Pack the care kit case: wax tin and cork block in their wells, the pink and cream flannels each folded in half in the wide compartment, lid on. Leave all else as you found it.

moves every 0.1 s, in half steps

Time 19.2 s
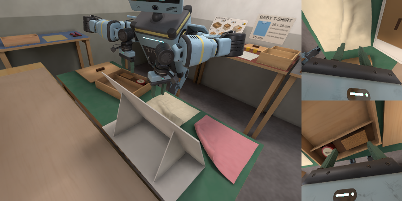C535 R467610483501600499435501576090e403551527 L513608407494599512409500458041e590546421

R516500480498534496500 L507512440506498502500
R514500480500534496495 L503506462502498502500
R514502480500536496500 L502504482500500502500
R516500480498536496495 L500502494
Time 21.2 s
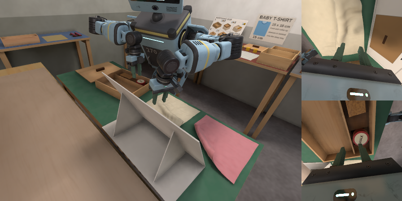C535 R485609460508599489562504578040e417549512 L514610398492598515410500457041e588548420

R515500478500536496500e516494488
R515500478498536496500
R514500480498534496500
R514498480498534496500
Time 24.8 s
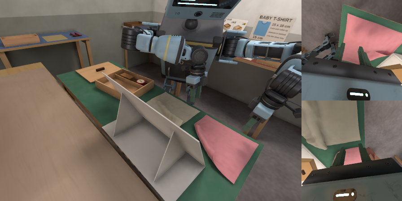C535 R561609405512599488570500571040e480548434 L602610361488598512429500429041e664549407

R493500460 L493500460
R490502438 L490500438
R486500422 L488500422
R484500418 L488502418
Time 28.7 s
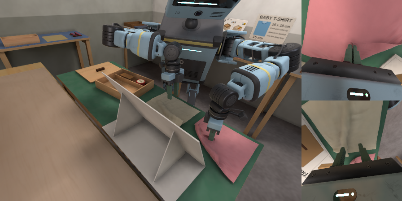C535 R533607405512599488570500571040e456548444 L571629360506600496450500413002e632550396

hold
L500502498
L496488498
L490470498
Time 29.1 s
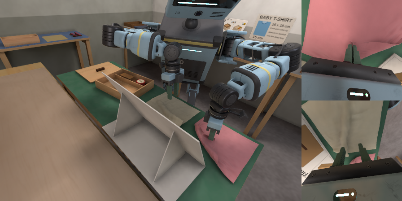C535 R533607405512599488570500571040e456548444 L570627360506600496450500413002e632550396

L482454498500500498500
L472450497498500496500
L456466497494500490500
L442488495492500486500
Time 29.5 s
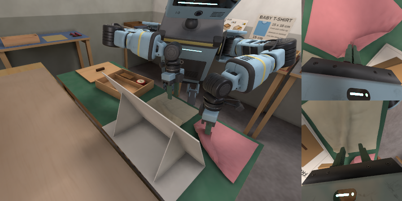C535 R533607405512599488570500571040e456548444 L562618359512599494450500413002e625546396

L440506495494500488500e416498502
L446514497496500492500e430506504
L456514497
L468512497498500498538
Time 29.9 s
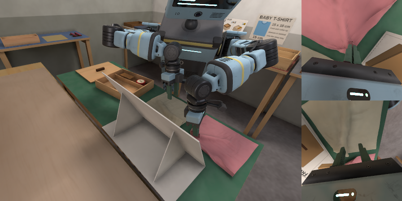C535 R533607405512599488570500571040e456549444 L551621358517598491450501413003e609547396

L484506498
hold
hold
hold
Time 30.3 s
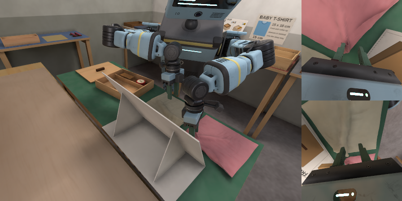C535 R533607405512599488570500571040e456549444 L550622358517598491450501413040e607548397

hold
L496500500
L482492498
L468482497502502502500
L476466499506508508500
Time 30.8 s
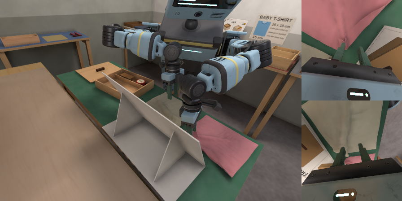C535 R533607405512599488570500571040e456549444 L546620358517598491450501414040e604548397

L496454498512514514500
L528456487514518518500
R502500498 L553470477514518518500
R512504486 L575486466512514514500
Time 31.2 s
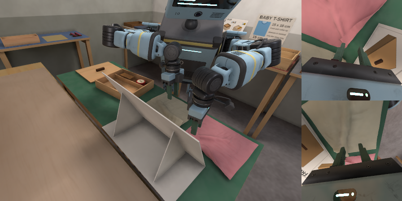C535 R533607405512599488570500571040e456549444 L551611355504600499439502421040e614546396

R525506473 L587500460508510510500
R539508457 L593504456508510508500
R551510445e561504467 L595504456508510508500e560512501
R558512437 L595506454508508510500e552510503
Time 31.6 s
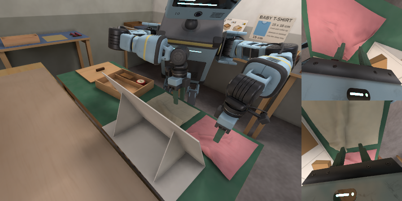C535 R541609396512599488570500571040e465550438 L571611346497600505433502426040e629549395

R558512435 L591504454506508510500
R556514439 L589504456506510508500
R549510447 L581504462506508506500
R535506461 L561504471506506504500
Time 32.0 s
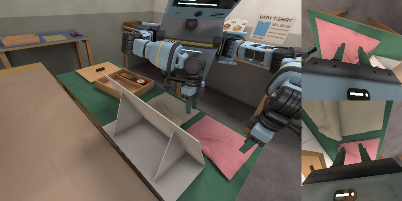C535 R553611383512599489570500571040e482553432 L591612336490599511428500430040e637553396

R523504475 L538500483504504504500
R510502486 L518500490
R504502494 L508500496
hold
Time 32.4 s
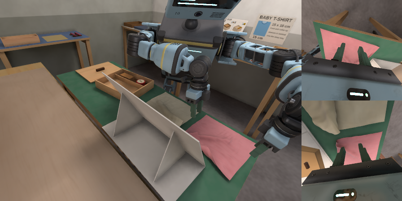C535 R556612379512599488570500571040e487554431 L596612334488598513427500432040e637555396

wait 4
L498500500
hold
hold
hold
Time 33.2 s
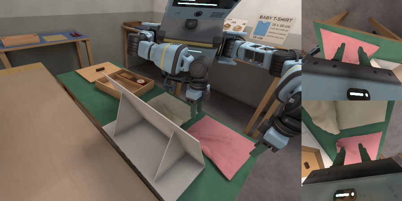C535 R556612379512599488570500571040e487554431 L596612334489599513427500432040e637555396

R506520496500504500492 L492518506500504500500
R512542492500508500500 L484536514500508500500
R514556492500508500500 L482552514500508500500
R510558492498508500500 L486558512500506500500
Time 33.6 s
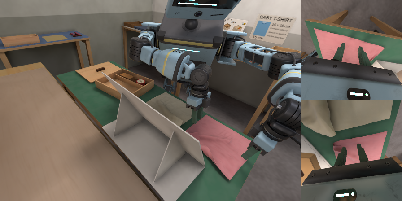C535 R559621378511599487574500568032e489559430 L593621336489599513424500435040e637558395

R502552492 L490550508500504500500
R496542494 L496538504
R494530496 L500528500
R496520496 L502520500
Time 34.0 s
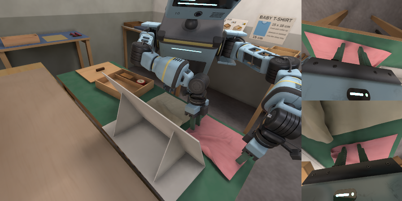C535 R558629377512598487574500567033e490564430 L592628337489599513423500436040e637562395

R496512496500500500497 L500510500
R496512496500500500509
hold
R496512498500500502492 L500508500502500500492
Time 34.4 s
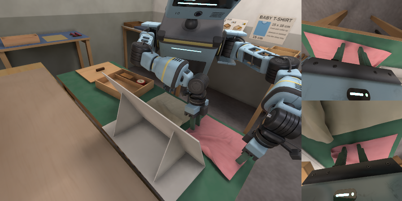C535 R558629377512598487574500567031e490564430 L592629337489599513423500436040e637562395

hold
R496512498500502502492
R498512498500502500492 L500508500500500498492
R498512498500500500492
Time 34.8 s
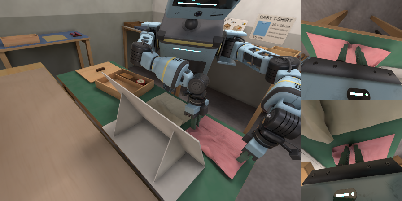C535 R558629377512598486575500566013e490564430 L592629337489599513423500436025e636562395

R496512498500500502493 L502508500502500500492
R498512498500500502494
L502508500500500500492
R498512500502500500497
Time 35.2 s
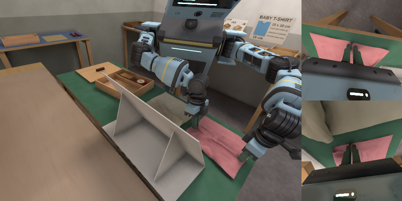C535 R558629377512598486575500566002e490564430 L592629337489599512423499436009e637562395

L502508500502500500496
hold
R498512500 L500508498500500498497
R498512500500500502497
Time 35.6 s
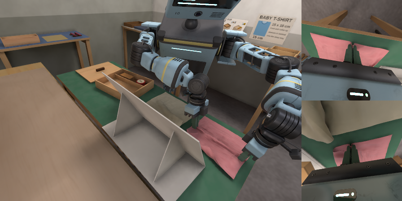C535 R558629377512598487575500566002e490564430 L592629337489599513423500436002e637562395

hold
hold
hold
R498492500 L500490500
R498470500 L500468500
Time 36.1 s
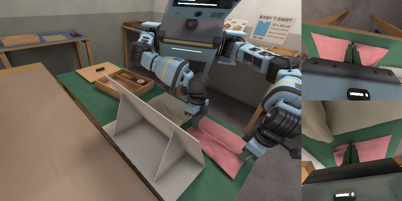C535 R558628376511598487575500566002e490564430 L592627337490599513423500436002e637562395

R496446500500498500500 L498446500500498500500
R492430502 L496434506500496500500
R486420504502496500500 L494422510500494500500e506452504
R482412504504494502500 L490416512498490498500
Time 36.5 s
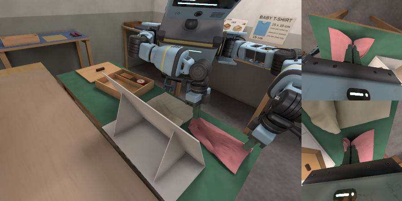C535 R556612377511599488573500568002e488556431 L591611338489599512425500433002e638554396

R476410503504492502500 L486412514498490498500
R472412507502492502500 L482414520500490498500
R456422515502490502500 L467424529500486498500
R435438522502488502500e445462521 L449438539498486498500
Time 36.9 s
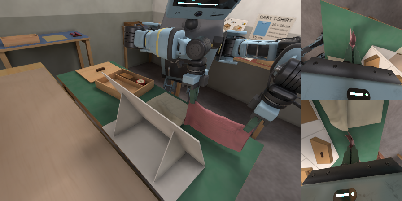C535 R547593379510599490568500573002e483546433 L585594344490599510432500427002e639544398

R417460530502488500500 L431460548498486500500
R407480536502486500500 L421480556500486500500
R405490536502484500500 L417490558502484500500
R403492538500486500500 L415490560502484500500e468476503
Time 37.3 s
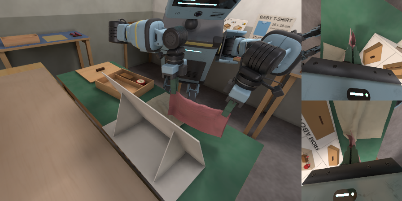C535 R527589387512599491560500580002e464544440 L568589356490599508441501420002e635539399

R405492538500486500500 L415492560500486500500
R403492538502486500500 L417492560500486500500
R403494538502486502500 L417492560500486502500
R405494538500486502500e430502562 L417492558500486502500
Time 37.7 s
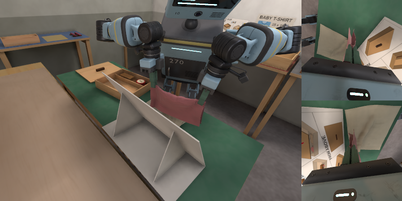C535 R505587395512599492551500586002e447545452 L549587369488599507449500414002e626535399

R405492538500484500500 L417492558500486500500
R403490538502484500500 L415490560500486500500e438478510
R403492538502486500500 L415492558500484500500e436478514
R405492538500486500500 L417492558500484500500e434486514
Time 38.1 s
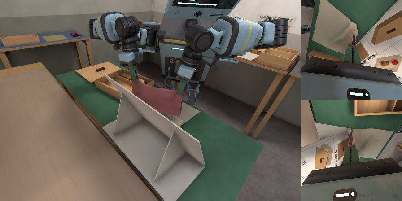C535 R484585404513599494541500591002e433547466 L530585383488599505460500409002e612531401

R403492538500486500500 L417492558500486502500e436486518
R405492538502486500500 L417492558500486502500
R409494536502486502500 L421492556500486500500
R415494532500488502500 L427492552500488500500
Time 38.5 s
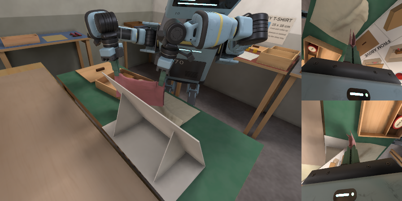C535 R463583412513599495531500595002e425550480 L512583396488599504469500405002e597528406

R437496524500492500500 L445494539500490500500
R460496515500494500500 L465496525
R480498506 L484498512500498502500
hold
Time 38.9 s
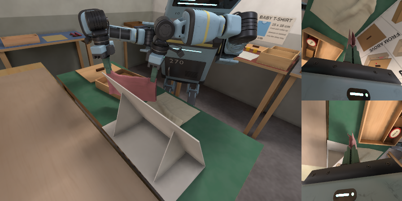C535 R455583415514599496528500596002e422552486 L505583400487599504473500404002e589528409

hold
R502500500500498500500
hold
hold
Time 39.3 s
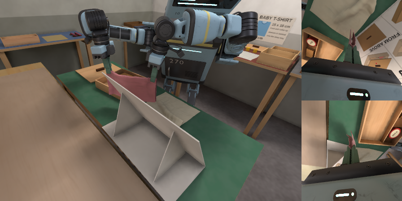C535 R455583415514599496527500596002e422552486 L506583400487599504473500404002e589528409

hold
hold
hold
hold
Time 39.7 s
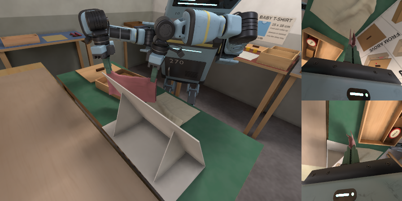C535 R455583415514599496527500596002e422552486 L506583400487599504473500404002e589528409

B500500498
B500500489
B499501474
B499503457
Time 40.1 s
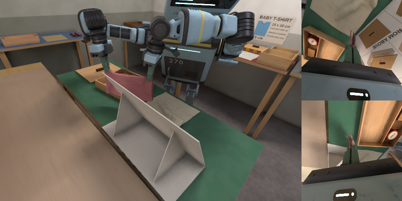C535 R450583421513599495532500595002e422552492 L500583404487599505467500405002e585528409

B499504445
L500500500500498500500 B499504436
B499504436
B500504440
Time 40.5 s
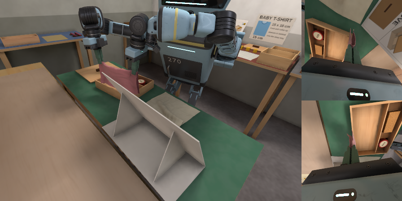C535 R436583445512599493550500587002e422552519 L482583419488599507451500413002e567528407

B500503448
B499502462
B499502478
hold
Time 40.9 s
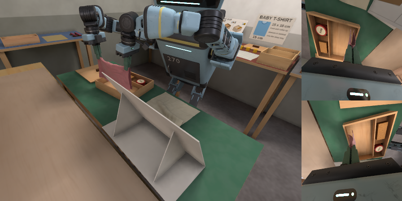C535 R431583458512599491558500581002e425552537 L473583428489599508442500418002e555528408

hold
hold
hold
L500500502500502500500
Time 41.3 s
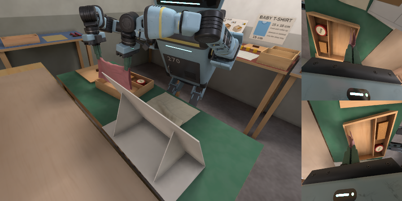C535 R431583458511599492558500581002e425552536 L474583427489599508442500418002e555528407

hold
hold
hold
hold
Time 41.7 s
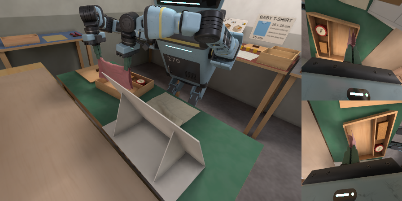C535 R431583458511599492558500581002e425552536 L474583427489599508442500419002e555528407

hold
hold
hold
hold
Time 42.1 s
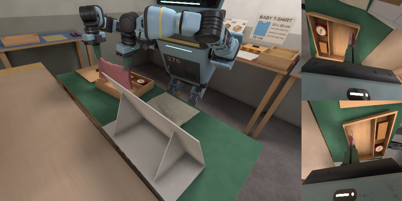C535 R431583458511599492558500581002e425552536 L474583427489599508442500419002e555528407

hold
hold
hold
hold
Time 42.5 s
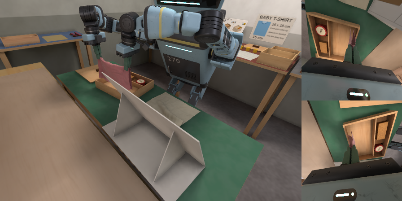C535 R431583458511599492558500581002e425552536 L474583427489599508442500419002e555528407

R500504500 L500502500
R502520504 L494520504500502500500
R504540508 L490540508
R500554504500502500500 L486552508500502500500
